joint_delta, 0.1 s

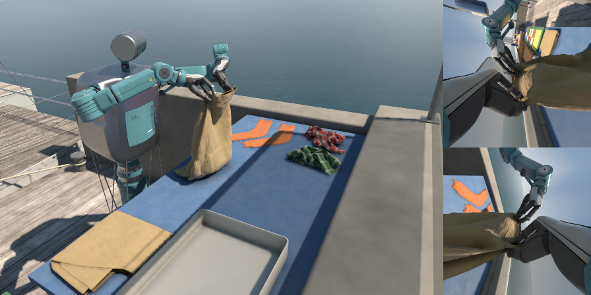R joints 116 38 -81 95 99 -42 -38, 606 -48 359, 64 21 -73, -1 96 27, 1, tips 15 36 125, 21 52 126, 3 52 126. L joints 99 39 -55 97 89 -58 -41, 604 91 358, 65 -20 -74, -1 96 -27, 0, tips 15 -34 125, 21 -48 125, 4 -48 126. Torso joints 228. Base. Camera 1259 -1056 752, -46 76 -46, 86 51 -3

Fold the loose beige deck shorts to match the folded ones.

R469475506442524493450499t504540480i497474486m502486492 L485477494445509501458500t505461480i496524486m502514492 B500500500
